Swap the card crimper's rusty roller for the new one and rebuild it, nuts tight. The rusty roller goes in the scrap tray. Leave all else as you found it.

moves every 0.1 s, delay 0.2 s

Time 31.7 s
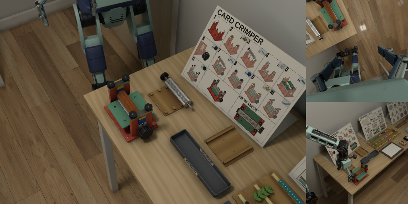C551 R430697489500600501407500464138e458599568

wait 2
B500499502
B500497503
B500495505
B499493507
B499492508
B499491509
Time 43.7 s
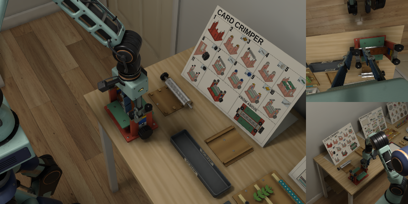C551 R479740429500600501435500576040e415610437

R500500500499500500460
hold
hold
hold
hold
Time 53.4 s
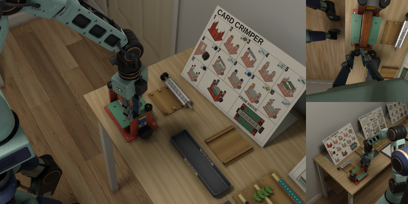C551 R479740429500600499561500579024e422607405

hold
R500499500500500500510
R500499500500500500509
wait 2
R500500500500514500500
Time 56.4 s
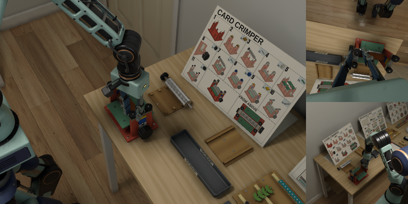C551 R480739429501600500422500563033e415609434

R500500500500521501500
hold
R500500500500500500500
hold
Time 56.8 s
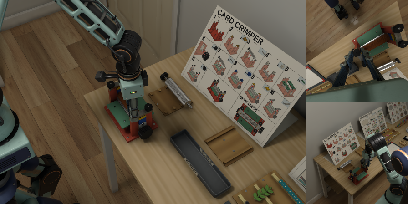C551 R479740429501600500476500597025e414611440

hold
R500500500500486500500
R500500500499463500500
R500500500499446499500
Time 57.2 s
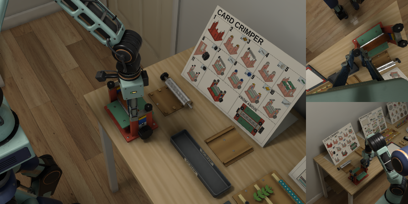C551 R479740428501600500476500597024e414611440

R500500500500441499500
R500500500500443499500
R500500500500441499500
R500499500500441499500
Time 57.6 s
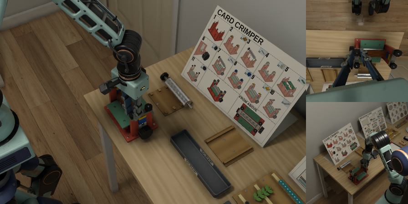C551 R479740428500600501419500558024e415609434

R500499500500441499500
R500499500500442499500
R500499500500442498500
R500499500500441499500
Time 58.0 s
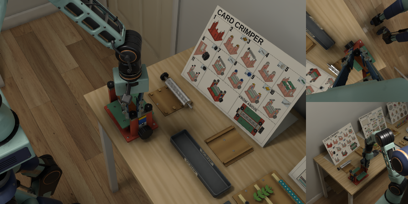C551 R479740429499600501404499472024e417608427

R500499500500441499500
R500499500500442499500
R500499500500441500500
R500499500500442500500
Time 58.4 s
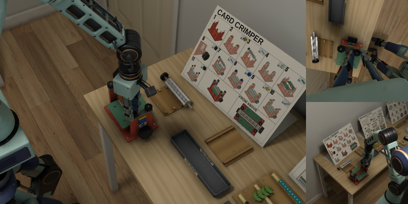C551 R479740429499600500461500408024e418607421

R500499500500442500500
R500499500499441500500
R500499500499441499500
R500499500499441499500
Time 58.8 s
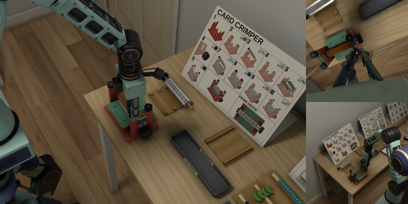C551 R479740429499600500548501412024e420606416

R500499500499441499500
R500499500499442499500
R500499500500442499500
R500499500500442499500
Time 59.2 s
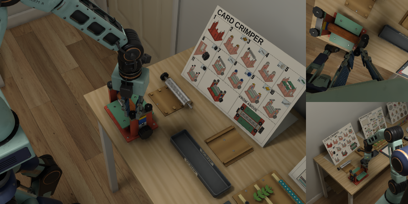C551 R479740429499600499599501483024e421606411

R500499500500441499500
R500499500500455499500
R500499500500479499500
hold
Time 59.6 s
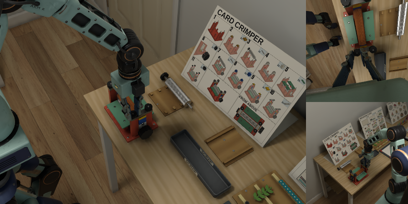C551 R479740429500600499574500567024e422606406

hold
hold
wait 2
R500498500500500500500
hold
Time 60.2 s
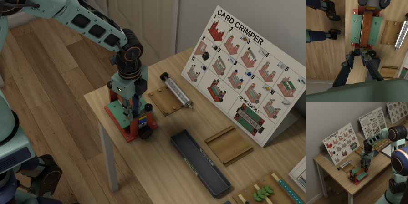C551 R479739429500600499561500579024e422606405

hold
R500498500500500500510
R500498500500500500509
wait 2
R500501499500504500500
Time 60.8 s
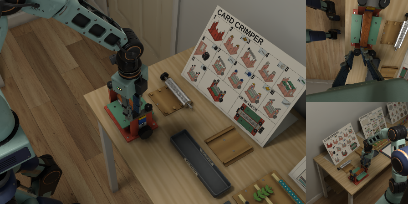C551 R479739429500600499561500579033e422606405

R500501499500525500500
R500500500501547500500
R500500501501558500500
R499500500500558500500
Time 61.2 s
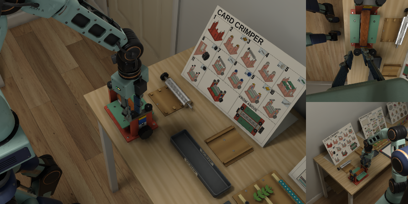C551 R479739428500600499573501569033e422606406

R500500500500558500500
R500500500501560500500
R500500500501558500500
R500500500501558501500
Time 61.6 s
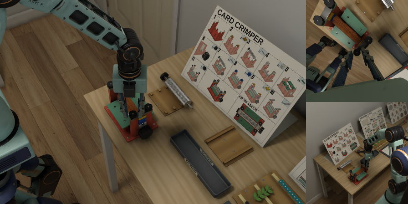C551 R479739429500600499599500486033e420606411

R500500501500557501500
R500500500500558500500
R500500500500558500500
R500500500501558500500
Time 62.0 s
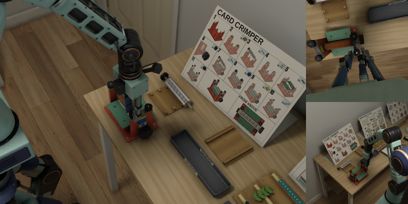C551 R479739429499600500551500414033e419606416

R500500500501557500500
R500500500501559501500
R500500500500558501500
R500500500500559500500
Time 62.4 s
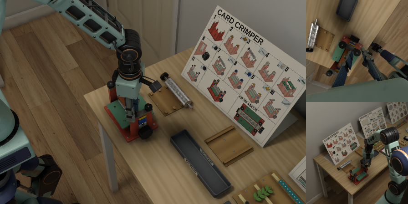C551 R479739429500600501465500406033e418606420

R500500500500558500500
R500500500501559500500
R500501500501558500500
R500501500500558501500e496504520
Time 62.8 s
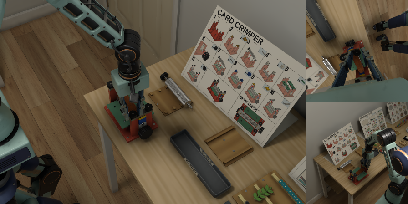C551 R479739428500600501405500469033e417607426

R500500500500558501500
R500500501500559500500
R499500500500558500500
R500500500500555501467
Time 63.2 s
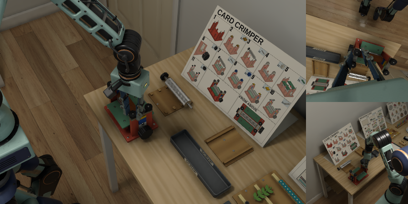C551 R480739429500600501416500555033e415609433

R500500500500533500500
hold
R499500500500501500500
hold
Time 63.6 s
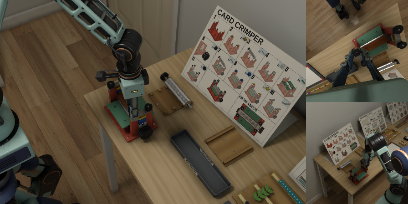C551 R480739428501600500475500597024e413611440

hold
R499500500500495500500
R499500500500475500500
R499500500500453500500
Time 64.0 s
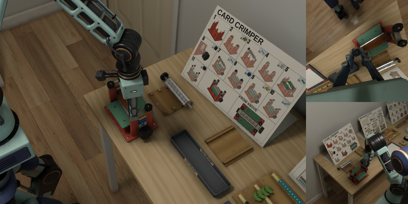C551 R480739428501600500476500597023e413611441

R500500500500442500500
R500500500499440500500
R500500500499441499500
R500500500499442499500
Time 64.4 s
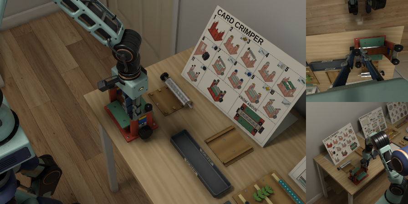C551 R479739429501600501426500567023e415609435

R500500499500442499500
R500500499500442499500
R500500500500442499500
R500500500500442499500
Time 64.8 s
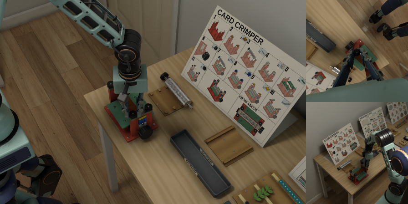C551 R479739429499600501401500483023e417607427

R500500500500441499500
R501500500500442499500
R501500500500441499500
R501500500500442499500
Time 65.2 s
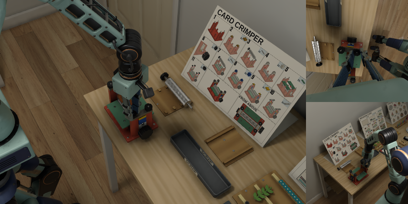C551 R479739429499600500451500413023e418606422

R501500500500442499500
R501500500500441499500
R501500500500440499500
R500500500500442499500
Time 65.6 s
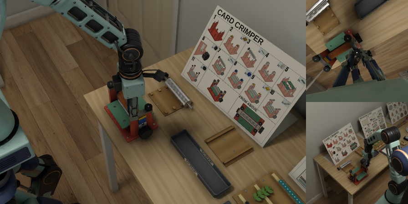C551 R479739429498600500537500407023e419606417

R500500501500442499500
R500500501500442499500
R500500501500441499500
R500500501500442499500
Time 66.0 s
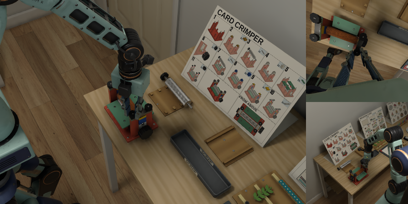C551 R479739428499600499596501471023e421606412

R500500500500442499500
R500500500500444499500
R499500500500465499500
hold
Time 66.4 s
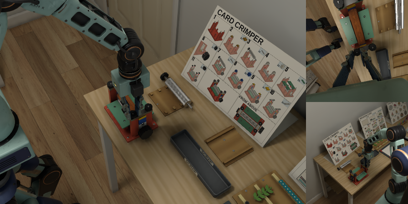C551 R479739429500600499582501557023e422606407

hold
hold
R499500500500500500510
R499500500500500500509
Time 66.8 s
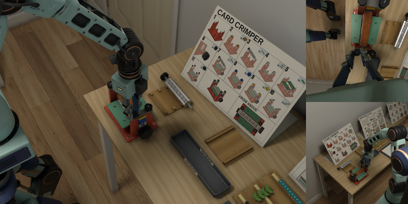C551 R479739429500600499561500579023e422606405

hold
hold
R501500500500513500500
R500500500501536500500
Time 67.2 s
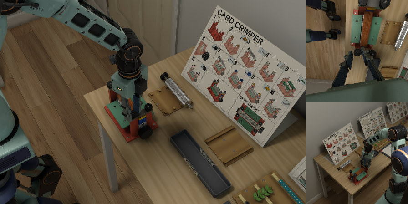C551 R479739429500600499561501579033e422606405

R500500500501552500500
R500500500500556500500
R500500500500556500500
R500500500500557500500
